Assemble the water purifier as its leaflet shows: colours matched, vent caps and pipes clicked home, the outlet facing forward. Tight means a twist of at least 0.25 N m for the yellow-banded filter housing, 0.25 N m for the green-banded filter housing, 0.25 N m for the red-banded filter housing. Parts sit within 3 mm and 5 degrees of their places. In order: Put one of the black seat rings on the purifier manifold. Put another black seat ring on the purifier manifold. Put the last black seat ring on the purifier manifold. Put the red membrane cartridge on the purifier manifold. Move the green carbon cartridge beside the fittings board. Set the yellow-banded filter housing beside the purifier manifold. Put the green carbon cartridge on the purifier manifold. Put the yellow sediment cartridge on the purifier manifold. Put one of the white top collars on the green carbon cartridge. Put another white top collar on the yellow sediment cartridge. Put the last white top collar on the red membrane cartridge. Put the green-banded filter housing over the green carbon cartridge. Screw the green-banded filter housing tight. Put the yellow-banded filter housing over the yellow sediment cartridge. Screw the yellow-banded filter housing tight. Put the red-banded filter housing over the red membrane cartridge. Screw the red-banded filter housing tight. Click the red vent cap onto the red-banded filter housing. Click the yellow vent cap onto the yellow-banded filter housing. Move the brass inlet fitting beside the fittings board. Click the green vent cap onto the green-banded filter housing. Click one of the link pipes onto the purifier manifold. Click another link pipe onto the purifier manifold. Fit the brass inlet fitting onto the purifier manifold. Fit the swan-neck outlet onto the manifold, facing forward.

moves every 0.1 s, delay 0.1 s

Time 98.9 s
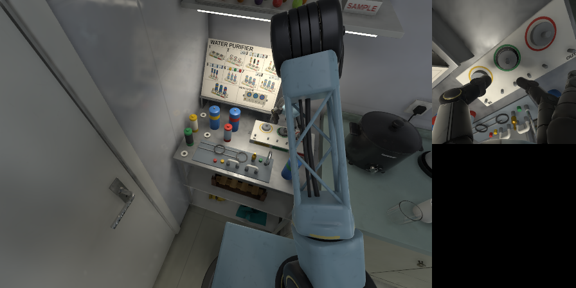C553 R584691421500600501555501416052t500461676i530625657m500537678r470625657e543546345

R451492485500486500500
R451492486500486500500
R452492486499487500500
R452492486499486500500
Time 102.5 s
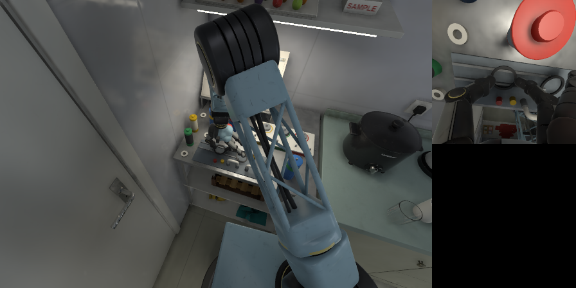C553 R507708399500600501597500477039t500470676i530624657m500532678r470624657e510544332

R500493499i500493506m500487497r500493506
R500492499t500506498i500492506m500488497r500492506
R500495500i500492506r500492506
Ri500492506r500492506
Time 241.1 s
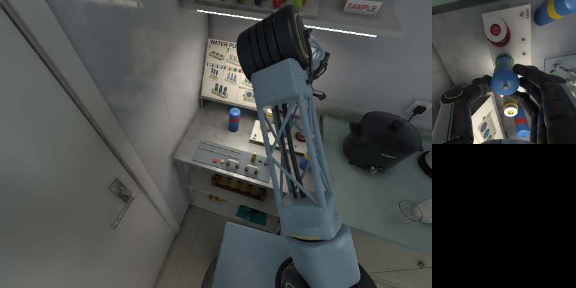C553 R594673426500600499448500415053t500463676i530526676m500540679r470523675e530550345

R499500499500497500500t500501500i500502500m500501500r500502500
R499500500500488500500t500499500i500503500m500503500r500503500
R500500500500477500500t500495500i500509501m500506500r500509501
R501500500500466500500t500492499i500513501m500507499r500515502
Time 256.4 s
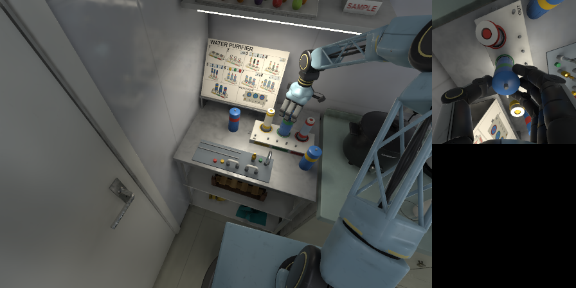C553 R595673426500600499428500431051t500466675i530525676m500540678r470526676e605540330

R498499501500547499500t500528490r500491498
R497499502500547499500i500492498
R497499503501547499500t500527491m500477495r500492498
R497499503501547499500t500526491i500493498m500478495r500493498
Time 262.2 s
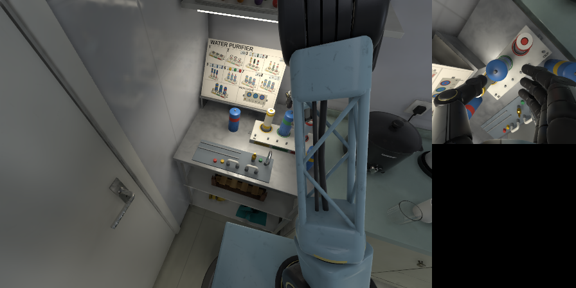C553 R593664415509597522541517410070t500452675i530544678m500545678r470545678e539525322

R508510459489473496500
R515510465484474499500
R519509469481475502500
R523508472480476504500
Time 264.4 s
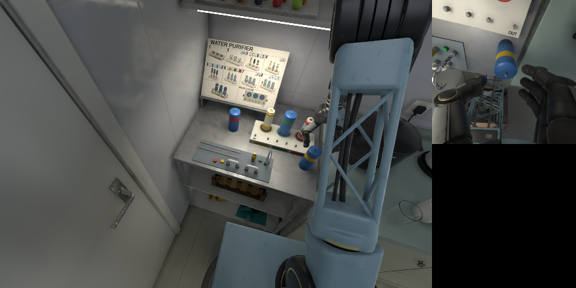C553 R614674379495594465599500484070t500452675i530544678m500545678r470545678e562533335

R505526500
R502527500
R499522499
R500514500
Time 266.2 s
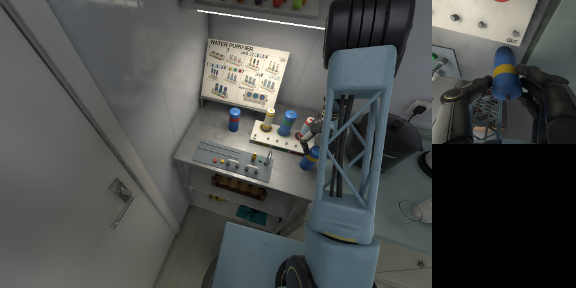C553 R615688379494594465599500485051t500467674i530529676m500542678r470530676e565540342

R500491500r500487497
R500493500t500525492i500490498
R500497500t500524493i500492498m500474494r500490498
Rt500522493i500494498m500476494r500492498
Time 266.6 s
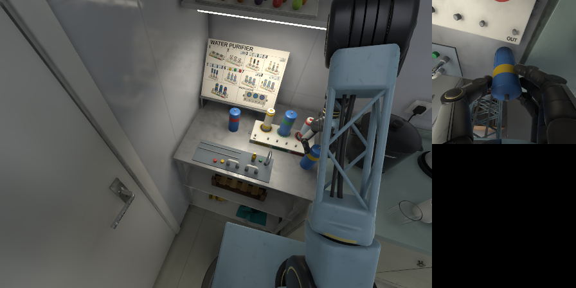C553 R615685379494594465599500485051t500466675i530527677m500540678r470528677e565539341

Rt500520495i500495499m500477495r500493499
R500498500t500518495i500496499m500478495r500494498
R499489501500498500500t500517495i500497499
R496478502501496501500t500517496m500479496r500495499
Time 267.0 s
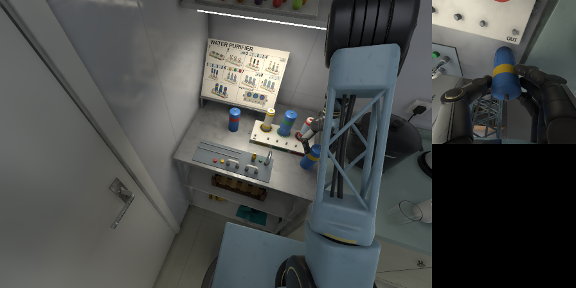C553 R615685378494594465599500485051t500466675i530527677m500540678r470529677e565539340

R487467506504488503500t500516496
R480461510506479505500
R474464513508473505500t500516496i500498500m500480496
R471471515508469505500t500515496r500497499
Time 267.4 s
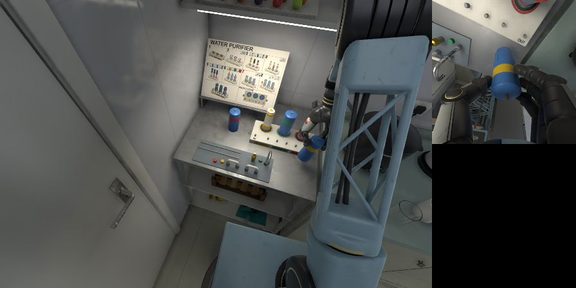C553 R609670382497596471599506509051t500465675i530527676m500540679r470528677e563530331

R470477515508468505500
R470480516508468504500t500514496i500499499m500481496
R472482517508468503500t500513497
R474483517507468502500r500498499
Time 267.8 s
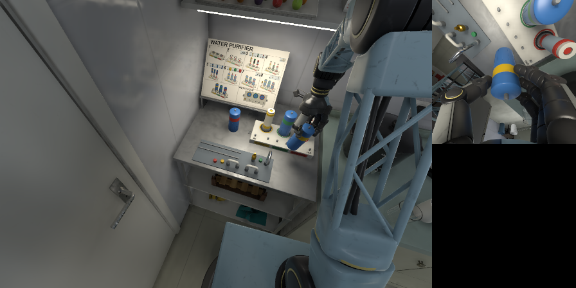C553 R595660389503599483583507556051t500465675i530527677m500540679r470528677e560520319

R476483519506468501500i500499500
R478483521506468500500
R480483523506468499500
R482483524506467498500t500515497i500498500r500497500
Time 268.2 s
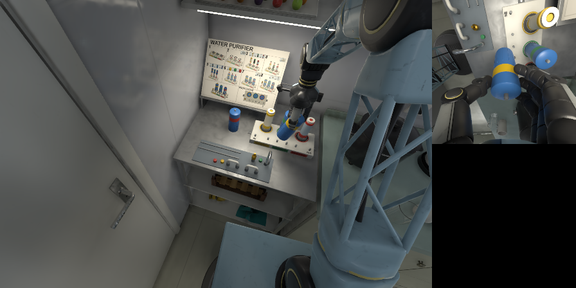C553 R585653398508600495546501589051t500465675i530528677m500540679r470528676e559516311

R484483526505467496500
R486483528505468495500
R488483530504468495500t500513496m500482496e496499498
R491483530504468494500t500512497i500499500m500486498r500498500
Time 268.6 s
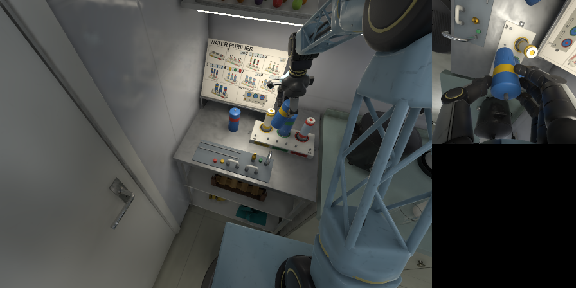C553 R578646410513599508497493600051t500465676i530527677m500540679r470528677e559514308

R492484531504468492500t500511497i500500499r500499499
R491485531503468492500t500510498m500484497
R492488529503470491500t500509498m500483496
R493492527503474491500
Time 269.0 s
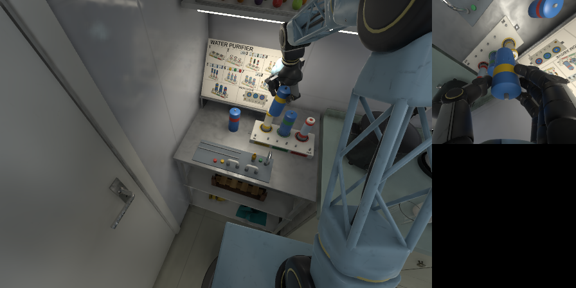C553 R575639424518596520449492586052t500465676i530528676m500540679r470529677e558515310

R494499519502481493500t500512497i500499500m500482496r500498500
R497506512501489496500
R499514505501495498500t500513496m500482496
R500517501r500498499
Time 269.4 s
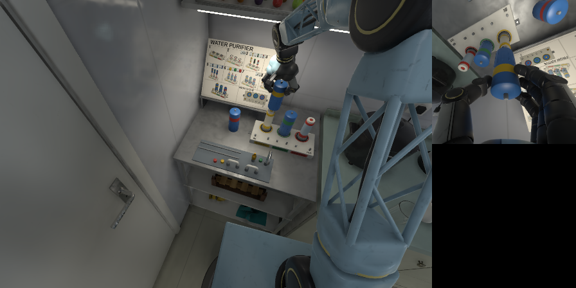C553 R573640432521594526429496570051t500465676i530528676m500539679r470528677e558517313

R499511499
R500503499
hold
Rt500514497i500498500m500481496r500497500
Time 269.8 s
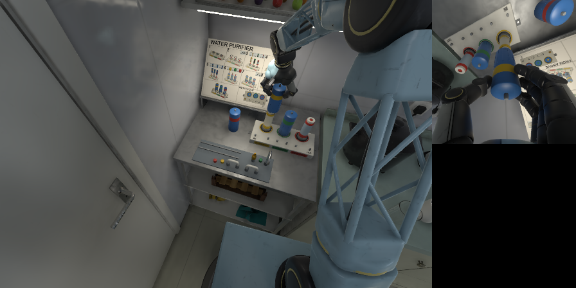C553 R572644432521594527429496570051t500465675i530528676m500540679r470528676e557518315

R500500500
R498503500499500500500
R496506501
R497510501499500500500
R499514500t500512497i500499500m500483496r500498499
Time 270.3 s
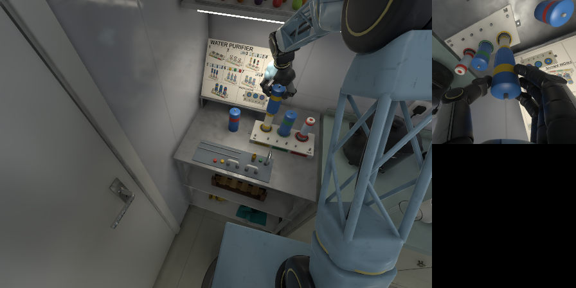C553 R572645432521594526429496570051t500465676i530527676m500539679r470528677e557519316

R500520500t500511497i500501500r500499499
R500525500
R500529499r500499500
R500531499
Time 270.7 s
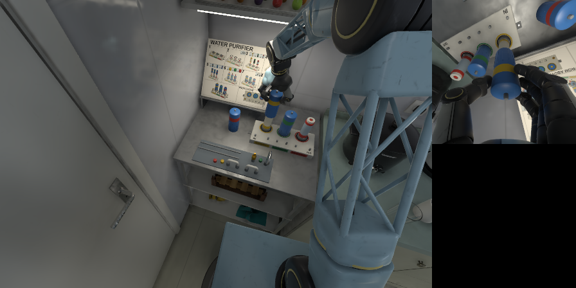C553 R571654432521594525429497570051t500465676i530528677m500540679r470528676e556521320

R500532500t500513497i500498500m500482496r500498500
R500530500
R500525499
R500518499
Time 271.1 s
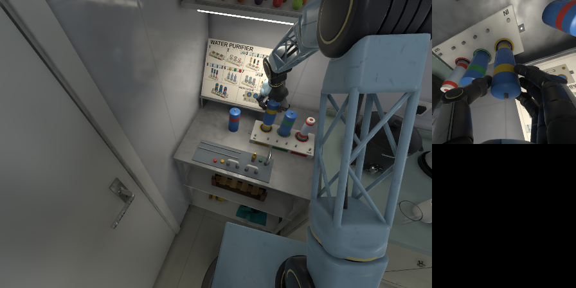C553 R571668432521594525429497570051t500465676i530528677m500539679r470528677e555527327

R500509499
Rt500511497i500499500
hold
hold
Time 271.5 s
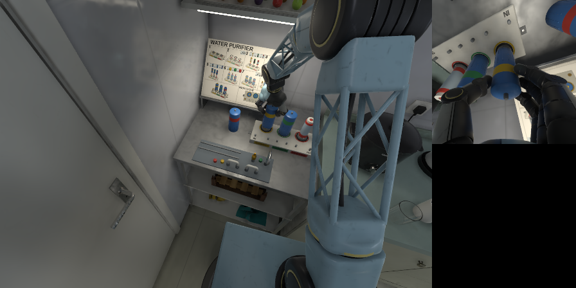C553 R571673432521594526429497570051t500465676i530528677m500539679r470528677e554529329

R500502501499500501500
R500505501498500502500
R501507500
R500507499
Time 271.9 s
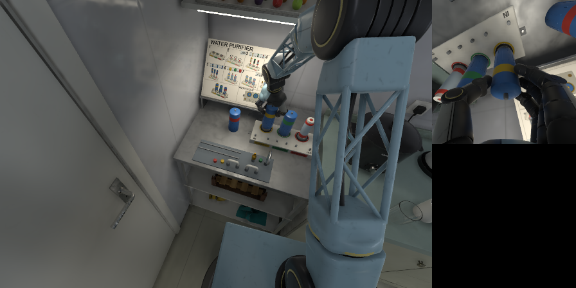C553 R571674432520595524429497570051t500465676i530528677m500539679r470528677e555529331

hold
hold
R500500501
hold
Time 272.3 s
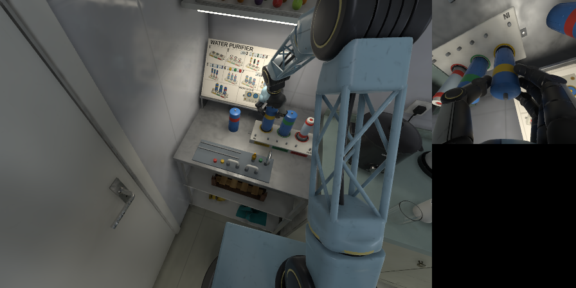C553 R571676432519595524429497570051t500464676i530527677m500539678r470528677e556530331

R500501501t500510498m500487498r500499500
Rt500503499i500500499m500496499r500499500
Rt500499500i500501500m500501500r500501500
hold
Ri500502500m500501500r500502500
Rt500499500i500502500m500501500r500502500
R500500500t500497500i500504500m500503500r500504500
Rt500493500i500509501m500506500r500509501
Rt500491500i500512501m500507500r500512501
Rt500494500i500510501m500504500
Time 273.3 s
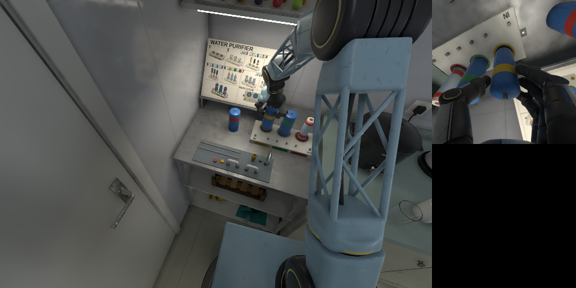C553 R571676432519595524429497570060t500460676i530532677m500543678r470532677e556530332

Rt500498500i500507501m500501500r500506500
Rm500498500r500503500
Rm500497500
Rm500497500
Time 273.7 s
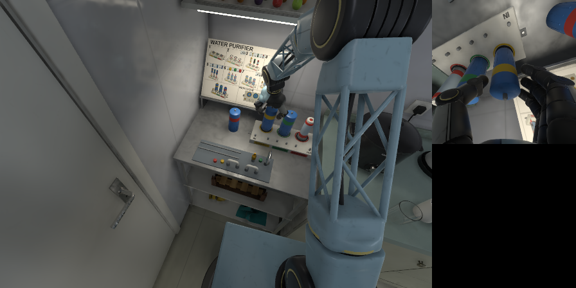C553 R571676432519595524429497570067t500455676i530543678m500545678r470542678e556530332

R500500500500499500500
R500499500498493499500
R501499500496487498500
R501499501494479497500
R500498501492473496500
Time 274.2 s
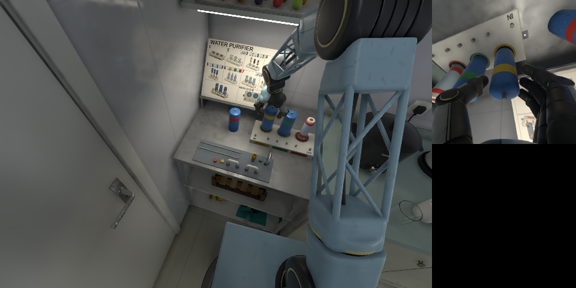C553 R571676432519596523422500562066t500455676i530543678m500544678r470542678e558530332

R501498501491470496500
R500498501491468497500
R501498501492468497500
R501498501493468498500
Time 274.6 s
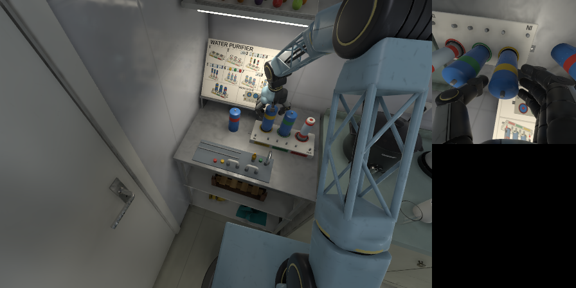C553 R571675432515597518403511521066t500455676i530543678m500544678r470543678e568532333

R500498500492468498500
R501498501492468498500
R500498502493468499500
R500499501494468500500
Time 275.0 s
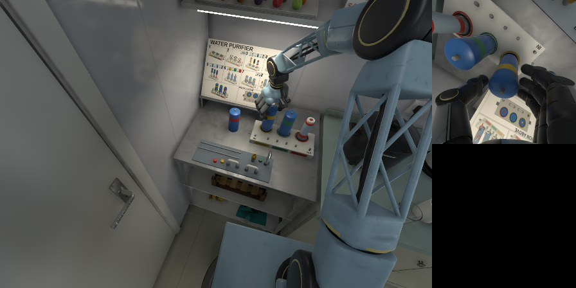C553 R571674433511598513405515471066t500455676i530543678m500544678r470543678e578534334

R501498501494467500500
R501498500494467500500
R500499500494468500500
R500498501495468500500
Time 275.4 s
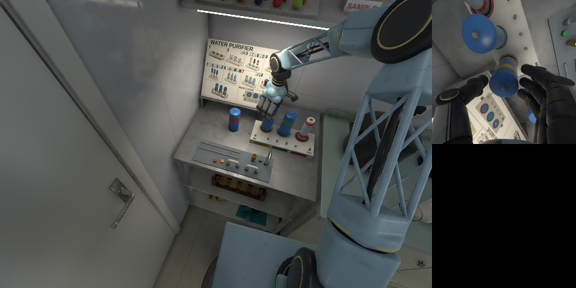C553 R571673433507599508431511428066t500455676i530543678m500544678r470543678e589538335

R500498501495467501500
R501498501496467502500
R501499501496469502500
R500499501496471502500
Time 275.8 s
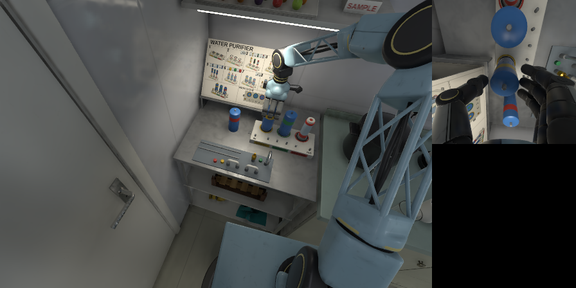C553 R571672433503600504475504403066t500455676i530543678m500544678r470543678e598543336

R499499501497478502500
R500499500499485502500
R500499500500492501500
hold
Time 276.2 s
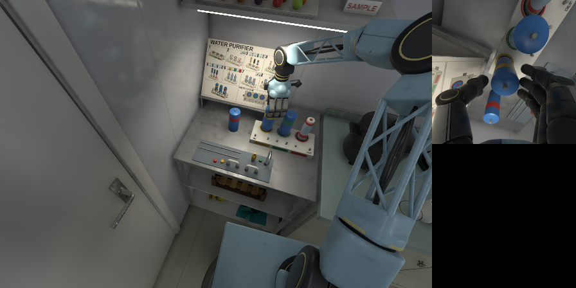C553 R571672433500600500509500400066t500455676i530543678m500544678r470543678e604547337

hold
hold
R501500499500501500500t500502500i500498500m500498500r500499500
Rt500505500i500495500m500494500r500495500
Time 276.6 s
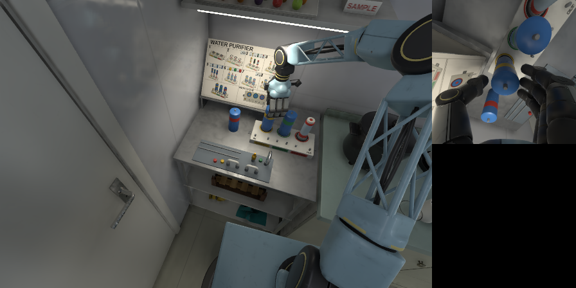C553 R571672433500600500511500401066t500455676i530543678m500544678r470543678e604547337

R500500500t500508500i500491500m500491500r500492500
R500500500500502500500t500511500i500489500m500489500r500489500
R500500500500512500500t500502499i500499499m500498499r500499500
R499500500500523500500t500510497i500497498m500494498r500498499
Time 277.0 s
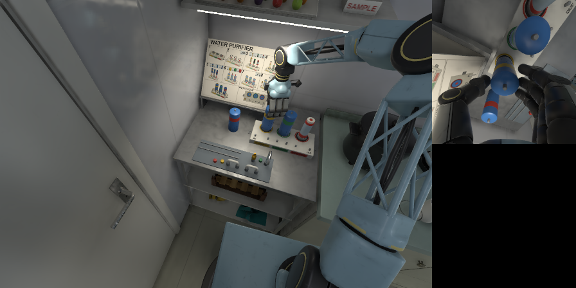C553 R571672433500600500510500400054t500461676i530535678m500539679r470536678e604547337

R499500500500534500500t500521494i500493498m500487497r500493498
R499500500500542500500t500529490i500487497m500483496r500487497
R499499500500545500500t500527491m500482496
R498499499500546500500t500530490i500489498m500476495r500489498
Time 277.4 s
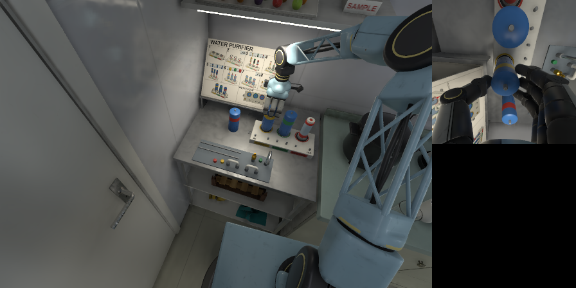C553 R571672433499600500462500408051t500465675i530528676m500539678r470529676e598544337

R497499499500546499500i500490498m500474494
R497499500500546499500
R496499500500547500500
R496499501500548500500r500494498
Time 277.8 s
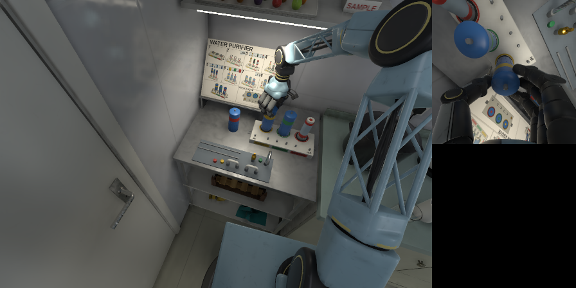C553 R572672433500600500411500454050t500465675i530525676m500539678r470524676e589541338

R496499502500548499500
R496499502500548499500
R496499503500548500500t500529490i500492498m500476495r500495499
R496500504500547500500
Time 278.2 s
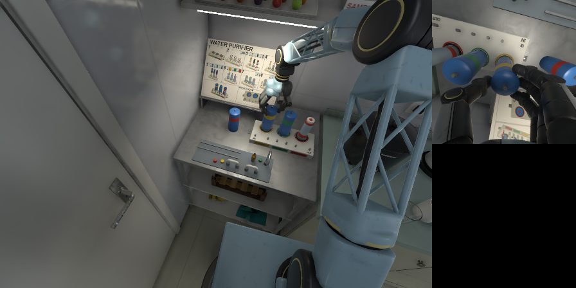C553 R572672433500600499403500526050t500465675i530525676m500538678r470524676e580539338

R496500504500547499500
R497499504501548499500
R497500505501548499500t500529490i500494498m500478495r500497499
R498500505500548500500i500495498m500479495r500498499
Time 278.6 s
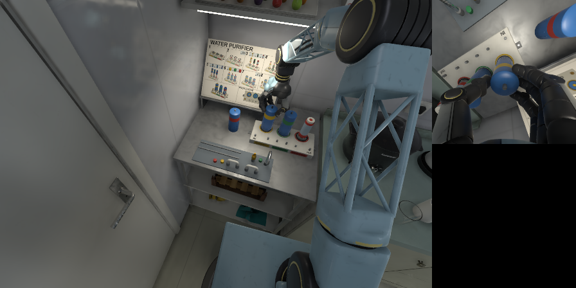C553 R572672433500600499445500583050t500464675i530524676m500537678r470523676e572537338

R498500505500547500500t500528490
R499500505500547499500t500529491
R499500505500548499500t500530490
R500500505500548499500
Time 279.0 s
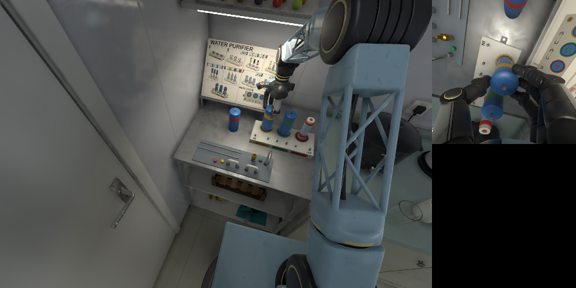C553 R571672433499600499514501599050t500463675i530524676m500537678r470523675e563537339

R500500505500548499500
R501500504501548499500
R501500504501548500500e477504502
R501500504500548500500
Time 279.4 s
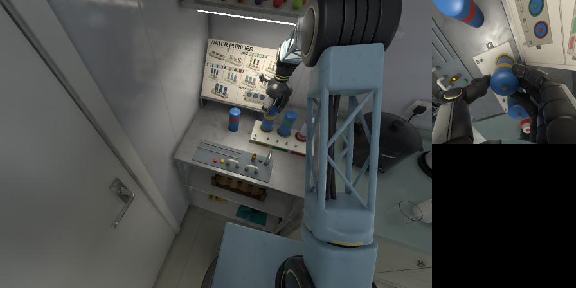C553 R571673433500600500577500564050t500464675i530524676m500537678r470523675e554538340

R502500504500547499500
R502500503500547499500
R502500503500548500500
R502500502500548500500
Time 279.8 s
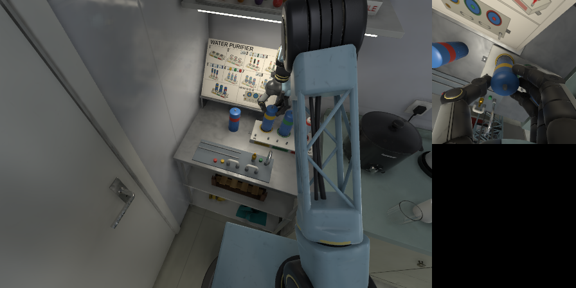C553 R571672433500600500600500497050t500464675i530524676m500538678r470524676e544540340

R503500501500547499500
R503500501500546499500t500527491m500477495r500495499
R502500500500546500500
R502500500500546500500
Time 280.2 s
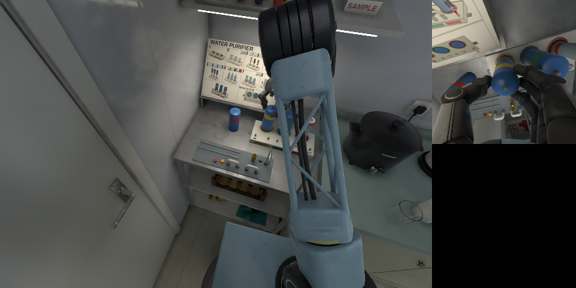C553 R571672433500600500573500432050t500465675i530525676m500539678r470525676e536543341

R502500499499546499500
R501500499499546499500
R501500499500544500500
R500500498500538500500
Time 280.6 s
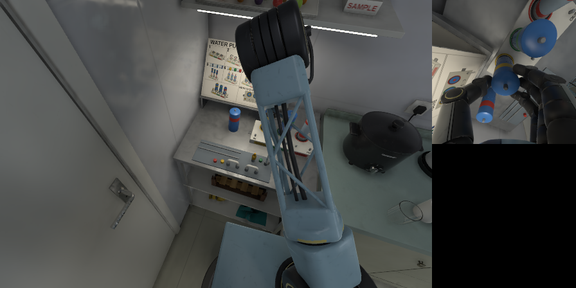C553 R571673433500600499511500401050t500465675i530525676m500539679r470525676e527547342

R500500499500529500500t500526491m500477495
R499500499500516500500
hold
hold
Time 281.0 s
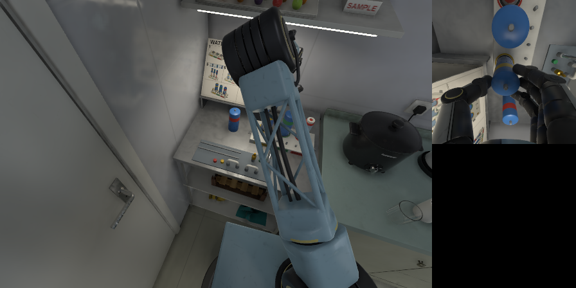C553 R571673433499600500468500405050t500465675i530525676m500539679r470525676e523550343

Rt500519495i500495499m500483497r500497499
R499500499t500507499i500498500m500494500r500499500
Rt500499500i500501500m500501500r500501500
R499500499500499500500
Ri500501500r500501500
R499500500500497500500t500500499i500501500m500501500r500501500
R500500500500488500500t500498500i500503500m500503500r500503500
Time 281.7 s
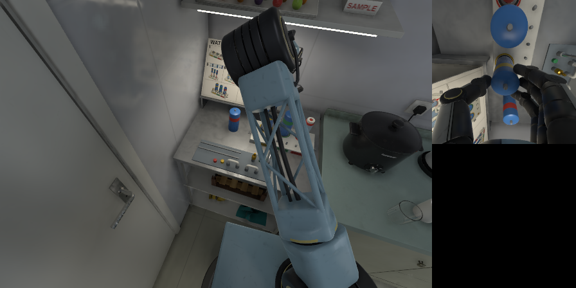C553 R571673433500600500468500405055t500463676i530527676m500541679r470526676e522550343

R500500500500477500500t500494500i500511501m500507500r500510501
R501500500500466500500t500491500i500517501r500514501e511494499
R501500500500458500500i500513501m500503499r500513501
R501500500500455500500t500497501i500506501
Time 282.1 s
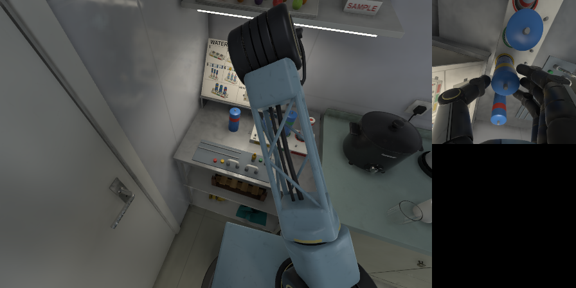C553 R571673434500600500500500400064t500458676i530536677m500546679r470534677e526548343

R501499500500454501500m500498499
R501499500500454501500t500501500m500498500
R501499500500455501500m500497500
R501500500501455500500r500501501
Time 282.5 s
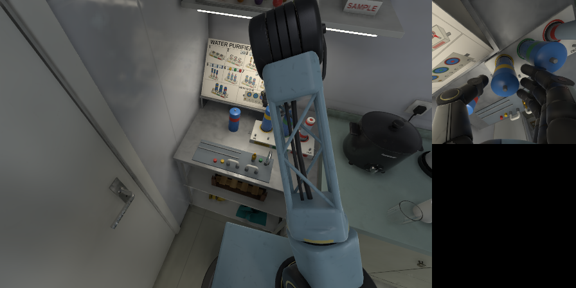C553 R572672434500600499565500424067t500455676i530542678m500546678r470541677e534544342

R500500501501454500500m500498500
R500499500500453501500
R501500500500453501500
R501500501500453501500
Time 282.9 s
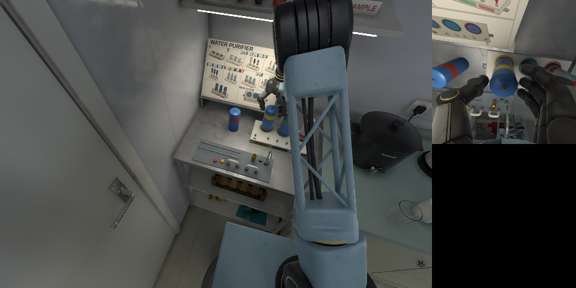C553 R572672434500600500599500484064t500456676i530542678m500543678r470543678e543541341

R500499500500452500500
R500500500500452500500
R500500500500453501500
R500499501500453501500
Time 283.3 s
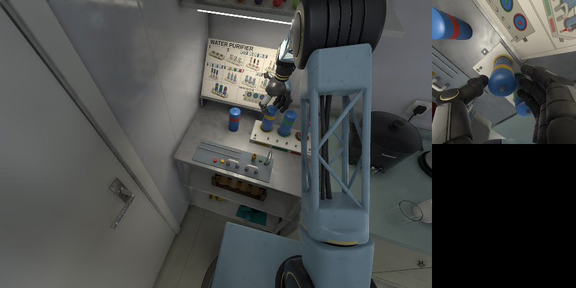C553 R572673434500600500584500554064t500455676i530542678m500543678r470542678e552539340

R500499501500453501500
R499500500500453501500
R500500500500452501500
R500500500500452501500
